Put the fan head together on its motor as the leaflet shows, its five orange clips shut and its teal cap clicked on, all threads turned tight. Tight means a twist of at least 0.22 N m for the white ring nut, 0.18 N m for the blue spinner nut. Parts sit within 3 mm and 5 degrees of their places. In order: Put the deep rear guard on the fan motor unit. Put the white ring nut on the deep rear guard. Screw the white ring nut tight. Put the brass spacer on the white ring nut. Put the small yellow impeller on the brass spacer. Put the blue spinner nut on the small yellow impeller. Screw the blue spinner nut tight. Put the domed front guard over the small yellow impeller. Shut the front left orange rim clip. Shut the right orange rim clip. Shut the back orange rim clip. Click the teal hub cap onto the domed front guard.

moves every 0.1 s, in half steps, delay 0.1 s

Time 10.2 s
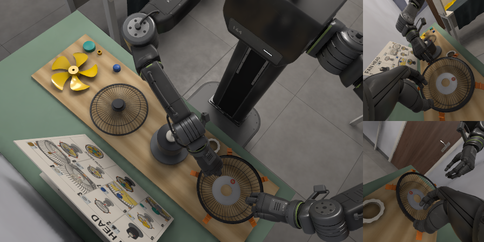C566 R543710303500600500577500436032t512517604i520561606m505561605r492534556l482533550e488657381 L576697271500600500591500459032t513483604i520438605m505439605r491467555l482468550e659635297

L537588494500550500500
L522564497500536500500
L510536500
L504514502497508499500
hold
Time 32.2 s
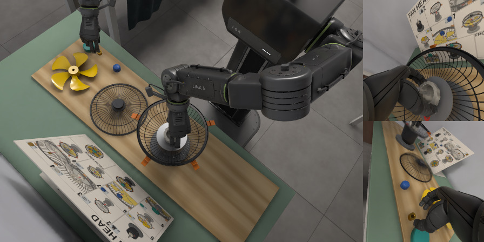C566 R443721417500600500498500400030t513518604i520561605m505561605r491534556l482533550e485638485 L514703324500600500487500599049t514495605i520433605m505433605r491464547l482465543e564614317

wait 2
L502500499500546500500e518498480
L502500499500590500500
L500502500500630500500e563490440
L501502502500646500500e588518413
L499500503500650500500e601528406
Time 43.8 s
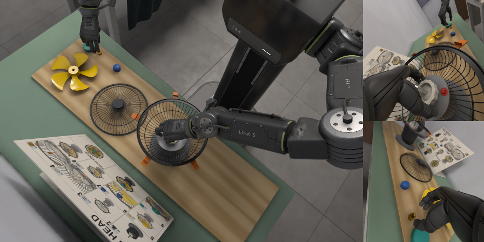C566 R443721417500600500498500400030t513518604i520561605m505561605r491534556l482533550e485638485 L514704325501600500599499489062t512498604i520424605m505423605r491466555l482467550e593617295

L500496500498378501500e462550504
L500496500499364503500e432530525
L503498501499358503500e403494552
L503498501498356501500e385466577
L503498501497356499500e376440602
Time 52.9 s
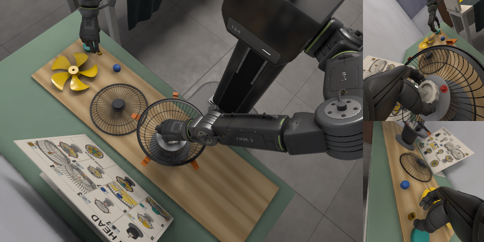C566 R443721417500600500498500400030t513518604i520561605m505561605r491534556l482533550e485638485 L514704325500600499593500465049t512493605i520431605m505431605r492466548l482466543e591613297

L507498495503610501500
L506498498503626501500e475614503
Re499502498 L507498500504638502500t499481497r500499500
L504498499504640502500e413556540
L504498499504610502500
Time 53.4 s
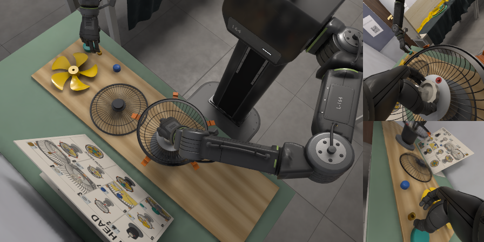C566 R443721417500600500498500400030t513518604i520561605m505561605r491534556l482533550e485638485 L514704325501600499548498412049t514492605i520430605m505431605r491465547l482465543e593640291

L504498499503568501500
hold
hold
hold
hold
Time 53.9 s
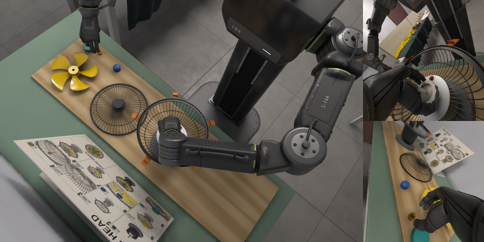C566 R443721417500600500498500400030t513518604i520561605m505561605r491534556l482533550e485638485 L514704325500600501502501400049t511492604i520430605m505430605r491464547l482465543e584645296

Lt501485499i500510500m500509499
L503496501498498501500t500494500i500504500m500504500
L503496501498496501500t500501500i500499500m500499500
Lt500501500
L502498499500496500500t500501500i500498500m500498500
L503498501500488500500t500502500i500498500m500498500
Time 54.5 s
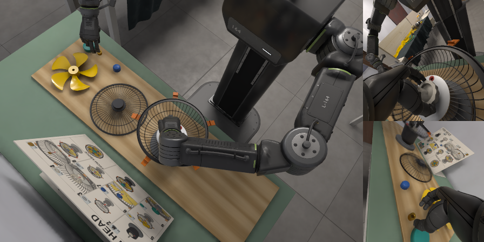C566 R443721417500600500498500400030t513518604i520561605m505561605r491534556l482533550e485638485 L514704325500600500503500400053t511494604i520428605m505428605r491464547l482465543e584644296

L503498501500454500500t500505500i500496500m500496500e532490483
L504498499500414500500t501505500i500495500m500495500r500500503l500501501
L504498499500380500500t501503500i500497500m500497500r500501503l501502504e579458463
L504498499501368502500r500502506l500501503
L504496502502376503500t501500500l500501505
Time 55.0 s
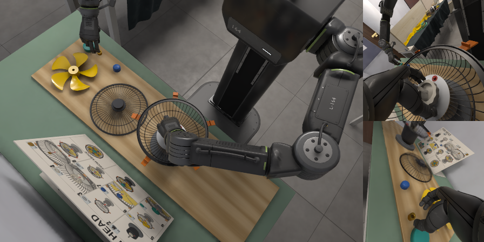C566 R443721417500600500498500400030t513518604i520561605m505561605r491534556l482533550e485638485 L514704324501600499537499407062t512498604i520423605m505423606r492464549l482466544e591642292

L502496503502392503500r500500503e518396502
L501496504502404503500r500500502l501501503
L502496503502418503500r500500502l501501502
L508496504504428502500l500500501e471406535
L509496503504436502500l500500501e497480507
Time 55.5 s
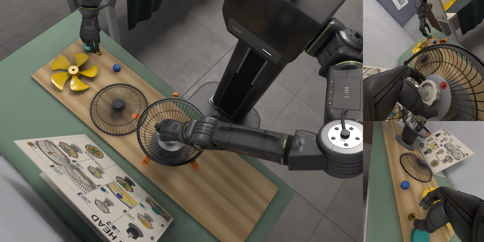C566 R443721417500600500498500400030t513518604i520561605m505561605r491534556l482533550e485638485 L513704324500600498590499457062t512498604i520423605m505423606r492466554l482467549e594621293

L508498502503438501500
L503498498501436502500
L501498497499418503500
L499498498498394501500e482556495
L500496500498374501500
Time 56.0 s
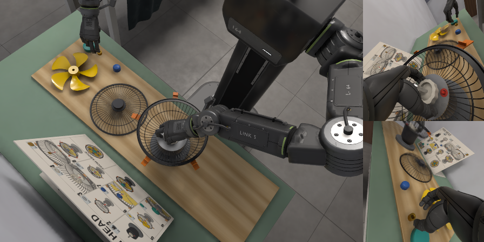C566 R443721417500600500498500400030t513518604i520561605m505561605r491534556l482533550e485638485 L515704325501600500600499506062t512498604i520423605m505423606r492466555l482467550e595625292

L500496500498362501500e419516534
L501496502498358501500e394480558
L501498502497356502500e375446586
L503498501496356501500e374430606
L504496499494358499500t500498500i500501500m500501500e384436614
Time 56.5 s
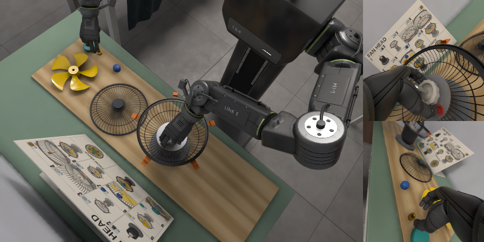C566 R443721417500600500498500400030t513518604i520561605m505561605r491534556l482533550e485638485 L514704325500600502564498577062t512498604i520423605m505423606r492466555l482467550e581625299

L504496499496390498500t500495500i500504500m500505500
Lt500495500
Lt500495500i500504500m500505500
L504498499t500495500i500504500m500505500e490492514
L503498501500500500500t500500501i500505500m500505500
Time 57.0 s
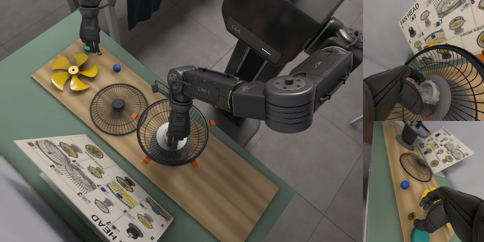C566 R443721417500600500498500400030t513518604i520561605m505561605r491534556l482533550e485638485 L514704325500600500503500600054t513494604i520427605m505428606r492466555l482467550e567617312

L503498501498506501500t500501500m500505500
L501498502498538501500t500494500i500501500m500502499e510476500
L503500501500578500500t501485499i499504500m500505499r500500498l500500498
L504500502502614499500t501479497i499507499m500508498l501500498e562490445
L504498502500634500500i499508499r500500498e592522412
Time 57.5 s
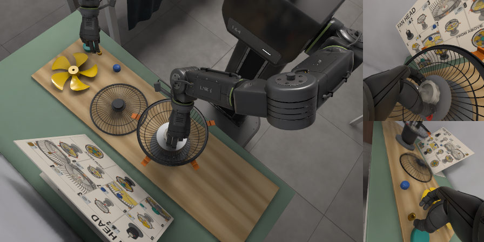C566 R443721417500600500498500400030t513518604i520561605m505561605r491534556l482533550e485638485 L514704324500600500518500598051t512493605i520429605m505430605r492466555l482467550e568614313

L503498501501642502500t501480497i500510499m500510498r500500498l501499498
L503498501501644502500t501482498r500500498
L503498501499644503500r500500498l500500498e596516439
L504498502501642502500r500500498l500500498e585516451
L506498501501624502500e564514466
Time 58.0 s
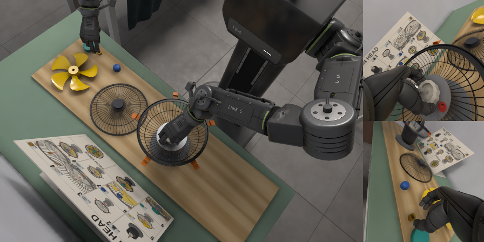C566 R443721417500600500498500400030t513518604i520561605m505561605r491534556l482533550e485638485 L514704324501600500589499546049t513492604i520430605m504431605r492466552l483467547e585617299

L506498501502598503500m501510498r500500498l500500498e535504483
L504498502502576503500e508482502
L504498502502564503500r500499498l500499498e483460521
L503498501502558503500
L500498500499564503500e510544483
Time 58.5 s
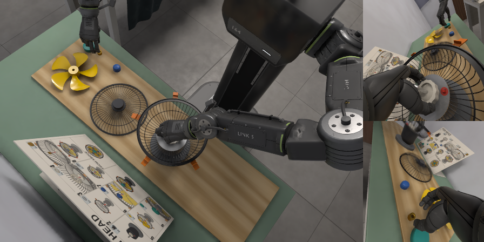C566 R443721417500600500498500400030t513518604i520561605m505561605r491534556l482533550e485638485 L514704325501600500598499480049t511491604i520429605m505429605r492466549l482467544e592616295

L500498500499576503500t504482498m500512498r500499499l500499499
L503496501501592502500
L506498498503612501500e510640476
L506498498504628502500m500509498r499499499
L506498501504638502500e438580523
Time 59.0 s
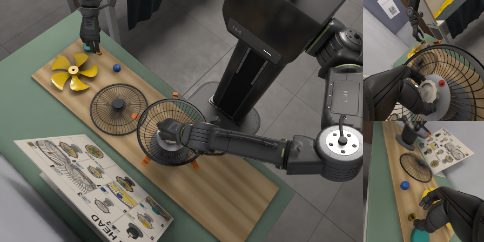C566 R443721417500600500498500400030t513518604i520561605m505561605r491534556l482533550e485638485 L514704324501600498575498434049t513492605i520430605m505431605r492464548l482465543e596631291

L506498501504638502500
L506496501504606502500
L506496501503564501500
hold
L506496501500510500500
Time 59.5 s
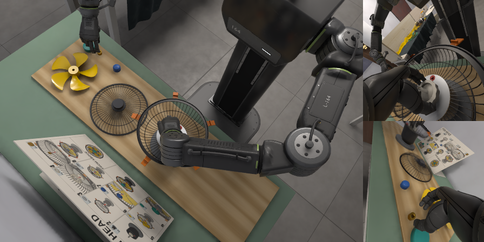C566 R442721417500600500498500400030t513518604i520561605m505561605r491534556l482533550e485638485 L514704325500600500506500400049t513491605i520429605m504430605r491464547l482465543e584643296

hold
hold
Lt502485499i499508500m501508499
L504496499500498500500t501494500i500503500m500503500
L504496499500496500500t500501500i500499500m500499500
Lt500501500m500499500
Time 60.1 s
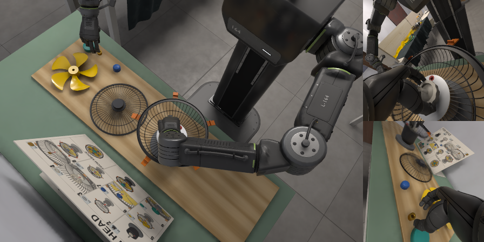C566 R443721417500600500498500400030t513518604i520561605m505561605r491534556l482533550e485638485 L514704325500600501502501400050t512492605i520429605m504430606r491464547l482465543e583643296

L504496499500496500500t500502500i500498500m500498500
L503496501500488500500t500502500i500498500m500498500
L503498501498454501500t501505500i500495500m500495500r500500501l500500501e534490482
L503498501498414501500i500496500r500502503l500501503e557474470
L504498499498380501500m501497500r501503504
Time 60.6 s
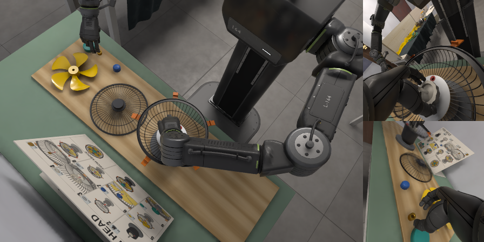C566 R443721417500600500498500400030t513518604i520561605m505561605r491534556l482533550e485638485 L514704325500600500515500401059t512496605i520424605m504425606r491464548l481465543e585643295

L504498499501366502500r500501504l501502504e573432472
L504498502502374503500r500500502l500501502
L502496503504390502500r500500502e515390507
L501496504502404503500r500500502l500500501
L501496502502420503500e440344568
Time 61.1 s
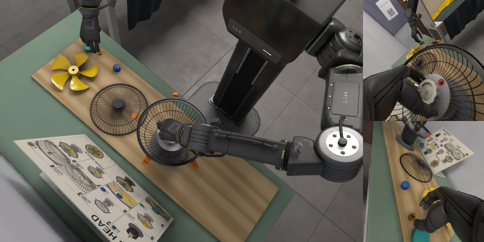C566 R443721417500600500498500400030t513518604i520561605m505561605r491534556l482533550e485638485 L514704324501600499582498442063t513498605i520423605m505423606r491466552l481467547e596630291

L506498505504438502500r500500502l501500501e456396549
L511496505506450501500r500500502l501500501e497476509
L509496503503456501500l500500501e524532479
L505496497501456502500l500500501
L502498496499456503500l500500501
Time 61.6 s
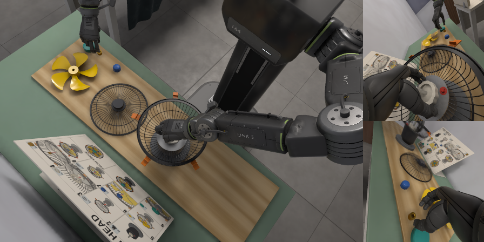C566 R443721417500600500498500400030t513518604i520561605m505561605r491534556l482533550e485638485 L514704325501600500598499479063t513498605i520423605m505423606r492466555l482467549e592614296

L501498497498456501500
L500498500500434500500
L502498499500404500500l500500501e479550498
L502498499498378501500
L502498499498364501500e422524532
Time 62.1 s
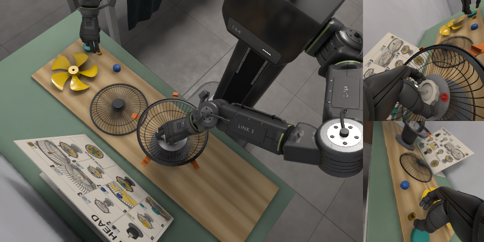C566 R443721417500600500498500400030t513518604i520561605m505561605r491534556l482533550e485638485 L514704325501600500598499522063t513498605i520423605m505423606r492466555l482467550e594624293

L501498502498358501500e396486557
L502498503498356501500e378446587
L502496503496356501500e370424614
L504496499494358499500i500502500m500501500e385434615
L504496499494390499500t500496500i500505500m500505500
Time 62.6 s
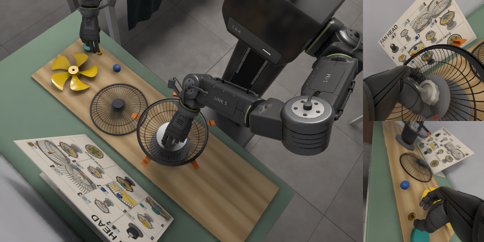C566 R443721417500600500498500400030t513518604i520561605m505561605r491534556l482533550e485638485 L514704325500600502540498592063t513498605i520423605m505423606r492466555l482467550e576621303

hold
Li500505500m500505500
L504498499499492498500t500497500i500505500m500505500
L504498499500500500500t500497500i500505500m500505500
L503498501500506500500t500497500i499500500m500505500
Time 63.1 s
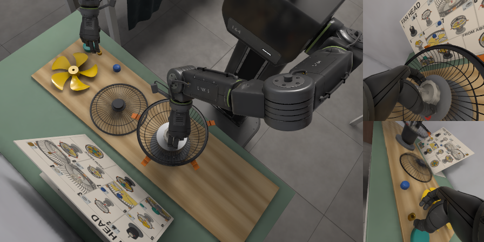C566 R443721417500600500498500400030t513518604i520561605m505561605r491534556l482533550e485638485 L514704324500600500502500600053t513495605i520429605m505430606r492466555l482467550e566617313

L501498502500538500500t500496500i499502500m500502499e511478498
L501498502500578500500t500489500i499506500m500505499r500500498l501500498
L504500502500614500500t500482498i500510499m500508497e562490445
L504498502500634500500m500509498r500500498e592524412
L506498501501640502500t501482498i499510499m500510498r500500498l501500498
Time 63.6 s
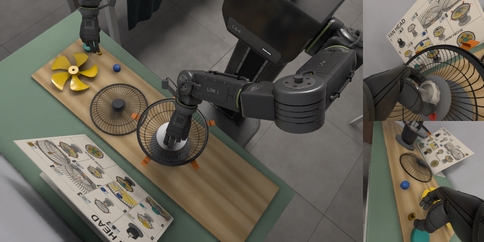C566 R443721417500600500498500400030t513518604i520561605m505561605r491534556l482533550e485638485 L514704324500600500541500591050t512493605i520430605m505431605r492466554l482467548e570614311

L504498499501644502500i499511499m500511498r500500498
L506498501501644502500r500500498l500500498e597512440
L506498501501644502500r500500498l500500498e584516452
L506498501501624502500e562512467
L506498501502598503500r500500498l500500498e535502483
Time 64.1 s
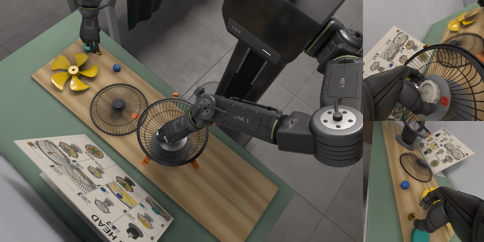C566 R443721417500600500498500400030t513518604i520561605m505561605r491534556l482533550e485638485 L514704325502600500598498519049t513492605i521430605m504431605r492466551l482467546e589617297

L506498501502576503500e505480504
L506498501502564503500e481460522
L503498501499558503500m501511498r500499498l500499499
L500498500499566503500
L502498499499578503500
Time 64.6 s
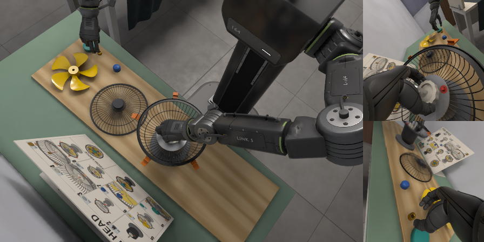C566 R442721417500600500498500400030t513518604i520561605m505561605r491534556l482533550e485638485 L514704325501600499595499468049t511491605i521430605m505430605r492466549l482466544e591614296

L504496499503594501500e535644456
L506498498504614499500
L506498498503628501500
L504498499504640502500e435580525
L504498499504636502500
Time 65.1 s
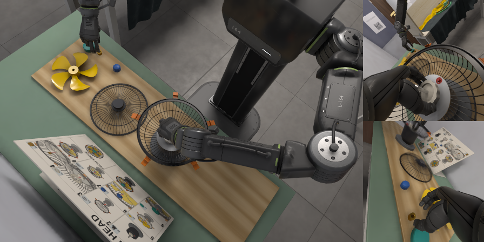C566 R443721417500600500498500400030t513518604i520561605m505561605r491534556l482533550e485638485 L514704325501600498553498415049t513492605i521430605m505431605r492465548l482466544e594636291

L504496499504602502500
L504496499503560501500
hold
hold
hold
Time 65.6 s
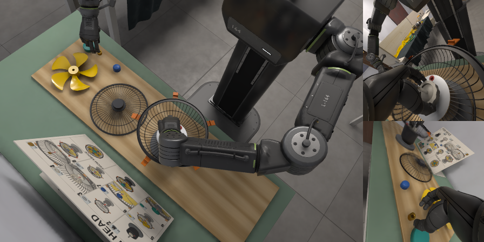C566 R443721417500600500498500400030t513518604i520561605m505561605r491534556l482533550e485638485 L514704325500600501502501400049t512492605i521430605m505430605r492465548l482466544e584643296

hold
Lt502487499i498508500m500508499r500499499l500499499
L504496499500498500500t501496500i499503500m500503500l500499500
L504496499500496500500t500501500i500499500m500499500r500501500l500500501
Lt500501500m500499500r500501501l500501501
L503496501498496501500t500502500i500498500m500498500
L503496501498488501500t500502500i500498500m500498500
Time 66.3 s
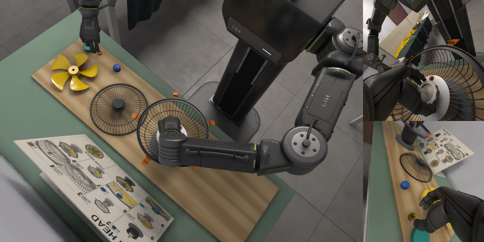C566 R443721417500600500498500400030t513518604i520561605m505561605r491534556l482533550e485638485 L514704325500600501503501400053t512493605i521428605m505428606r492466548l482466544e584643296

L503498501498452501500t500505500i500495500m500495500r500500501
L503500501500410500500t501504500r500500503l501501502e563476469
L503500498500376500500l501502503
L504498499501362502500i499499500l501501504e565424475
L504496502502380503500r500499503l500500503
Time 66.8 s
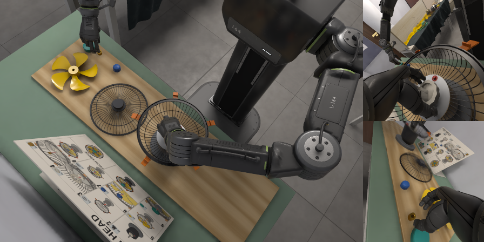C566 R443721417500600500498500400030t513518604i520561605m505561605r491534556l482533550e485638485 L514704324501600499539498408062t512498605i521423605m505423606r492466550l482467546e591640292

L503494505505406504500r500500503
L503496505505430504500
L502496503502440503500l500500502
L503498501501444502500r500500501
L506498501500448500500r500500501
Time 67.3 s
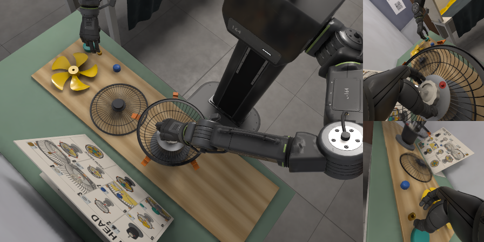C566 R443721417500600500498500400030t513518604i520561605m505561605r491534556l482533550e485638485 L514704325500600500587500450063t513498605i520423605m505423606r492466554l482467549e595624292

L507498503502452499500e464432539
L508498504502456499500r500501501
L506498501503456501500
L502498496501454502500
L501496497499454503500
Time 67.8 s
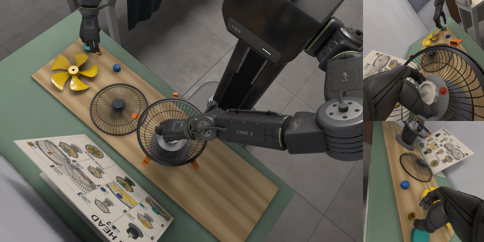C566 R443721417500600500498500400030t513518604i520561605m505561605r491534556l482533550e485638485 L514704325501600500598499481063t513498605i520423605m505423606r492466555l482467550e591613297

L502498499498456501500
L501498502498436501500e496542491
L502498499500406500500
L502500499500406500500t500496500i500504500m501504500e464536508
L502504499499434503500
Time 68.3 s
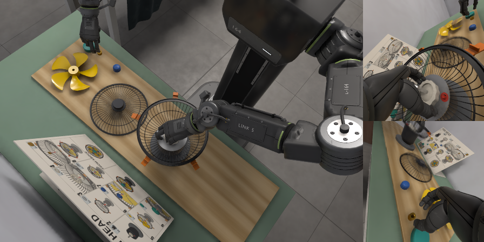C566 R443721417500600500498500400030t513518604i520561605m505561605r491534556l482533550e485638485 L514704325501600500598499519063t513498605i520423605m505423606r492467555l482467550e593622293

L503506501t500496500i500504500m500505500
L503506501498490501500t500496500i500504500m500505500
Lt500496500i500504500m500505500
L503500501500504500500i500505500m500506500
L503500501500528500500t500496500i500502500m500503499
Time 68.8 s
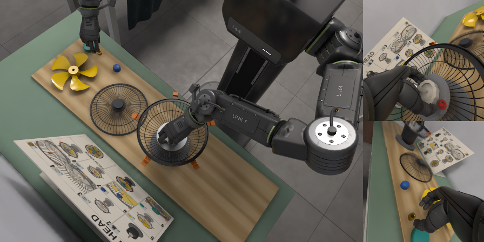C566 R443721417500600500498500400030t513518604i520561605m505561605r491534556l482533550e485638485 L514705325500600500589500546052t513494605i520428605m505429606r492467555l482467550e589626294

L503500501500568500500t501486499i500506500m500507498r500500498l500500498e525476495
L506500501500600500500t501476496i499511499m500511497l501500498
L507500503502616499500t501474496i499512499m500512497r500500497e511442509
L508500504503614501500t501474495i499515498m500515497l501499498e474416537
L501498502502592503500r500500498e467430537
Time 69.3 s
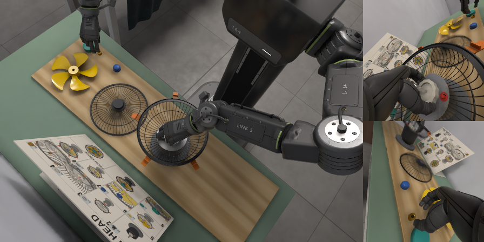C566 R443721417500600500498500400030t513518604i520561605m505561605r491534556l482533550e485638485 L514705325501600500600499505049t515490604i519428605m504429605r492467553l482467548e593621294

L498498501502570506500t495478495i500518498r500500498l500500498
L498498501499556506500t492478495r500500498l500500498
L502496503499552503500t488476495i500516498r500500498
L504498499501552502500i499512499r500500498l500500498e544618458
L504498499501542502500t490473495m502513497r500500498
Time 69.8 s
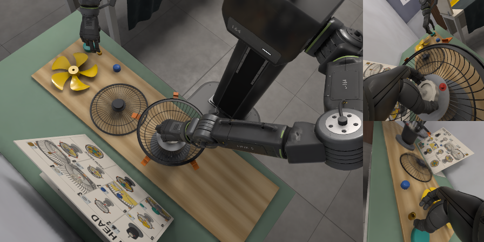C566 R443721418500600500498500400030t513518604i520561605m505561605r491534556l482533550e485638485 L514705325501600499590499456048t518491604i520431605m504431605r492467550l482467546e593620294

L504498499501528502500
L504498499t487474494r499499499l500499499
hold
Lt485474494i501514498r500499499l500499499
hold
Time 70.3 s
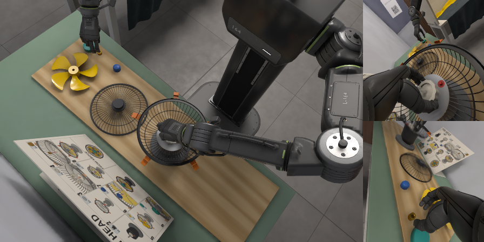C566 R443721417500600500498500400030t513518604i520561605m505561605r491534556l482533550e485638485 L514705325500600500581500442047t519491605i519430605m504431605r492466548l482466544e597631290

Lt484474494r500499499l500499499
L504498499501512502500
L504498499501522502500
L504498499499526503500
hold
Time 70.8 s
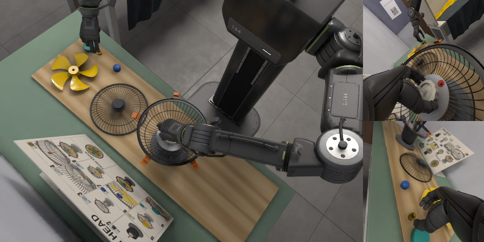C566 R443721417500600500498500400030t513518604i520561605m505561605r491534556l482533550e485638485 L514705325500600500579500439048t518491605i520430605m504431605r492465547l482465543e597632290

hold
L503498501500508500500
hold
hold
R503502501 Lt487475494i500513499r500499500
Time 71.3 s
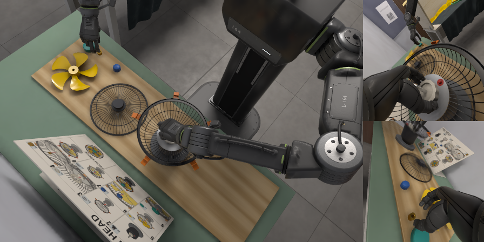C566 R443721417500600500498500400030t513518604i520561605m505561605r491534556l482533550e485638485 L514705325500600500575500434048t518491605i520430605m504431605r492465547l482465543e598635290

R504518499 Lt494488499i500506500m501506499
R504534499 Lt500501500i500499500m500500501r500501500
R504540499 L503496501m500499500r500501500
R503536501 Lt499502500i500499500m500499500
R503530501 Lt498502500i500498500m500498499
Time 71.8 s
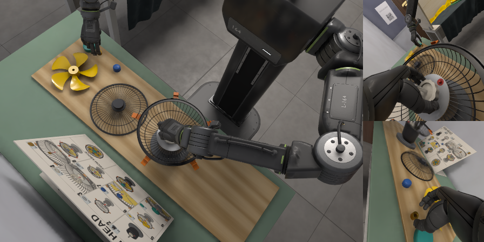C566 R443725417500600500498500400030t513518604i520561605m505561605r491534556l482533550e484639484 L514705325500600500574500433051t520493605i520428605m504429606r492465547l482465543e597635290

R503524501t500502500i500498500m500497500 L504490502t499503500i500497500m500497500
R503518501t500505500i500495500m500494500 L504454502t497506500i500494500m501494500r500500503l500501501
L506414498t496505500i500496500m501496500r500501503l500502504
Rt500504500i500495500m500494500 L518392488501496502500t495503500i500499500r500501506l500501503
Rt500504500i500495500m500494500 L535392473503492505500t497503500i500498500m501497500l501501505e561456490
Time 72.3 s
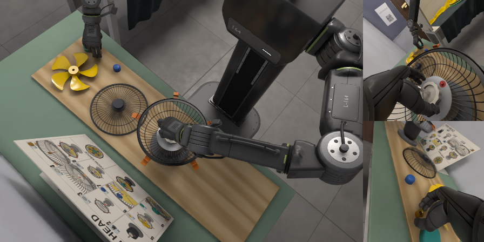C566 R443730417500600500498500400022t513522604i520557605m505556606r491534556l482533550e482641482 L514700325500600500574500432062t517498605i520422605m504424606r492466549l482466544e598633290

Ri500495500m500494500 L561420448508486512500t498503500i500497500m501496500e598476484
Rt500503500i500495500m500494500 L585452427513482515500r500500502e628502482
Rt500499500i500495500m500499499 L602476413515478519500r500500502e651526486
Rm500500499 L611488407516476520500l500500501e660540497
Rt500506498i500498499m500497498r500500499 L612494406516476523500e655544510
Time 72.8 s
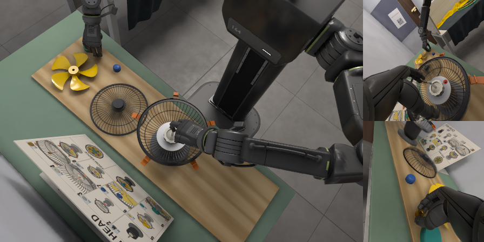C566 R443730417500600500498500400014t513524605i520550606m505550606r491534556l482533550e482641482 L527685313490599506580511441069t513502605i520420605m505420606r492467555l482467549e624630287

Rt501513497i499498498m500494498r500500497l500500498 L612496406516474523500e651544522
Rt501510498i500499499m500495499 L612498406513474523500e644542532
Rt501509498i499497499 L614496405513474523500e633536542
Ri499496499m499494498r500500498l501500498 L614498405511476524500e621530548
Rm499494497r500500498 L609498408510476522500e604522550
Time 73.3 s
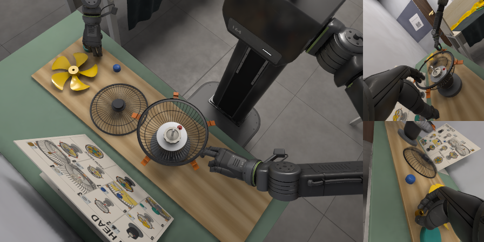C566 R443730417500600500498500400012t513526604i520551605m506549606r492534553l482533548e482641482 L545684297475596512585528455070t513502605i520420605m505420606r492466555l482467550e647637291

Rt501509497r500500498l501500498 L580498433507482517500
Ri500495498r500500498l500500498 L547498463
hold
Rr500500498l500500498
Rt500510497i499496499r500501498l500501498
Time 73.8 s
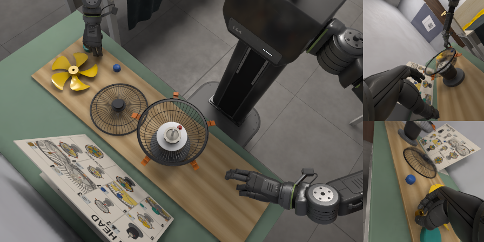C566 R443730417500600500498500400011t513526604i520550605m505548605r492533550l482533545e482641482 L559683285463592513586539466070t513502605i520420605m505420606r492466555l482467550e661640298

hold
R503494501t500509498i499497499r500501498
R503470501l500501499
R505440497i499496499r500501499
R522418475497500499500
